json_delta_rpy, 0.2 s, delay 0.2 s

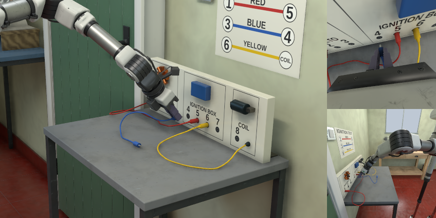R 870 -121 850, 63 1 -77, 1 -100 0, 12. Base. Camera -94 -1470 1405, 54 79 -31, 83 -56 2

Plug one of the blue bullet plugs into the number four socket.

{"arm": {"position": {"x": 0.6, "y": 0.0, "z": 0.0}, "grip": 0.00}}
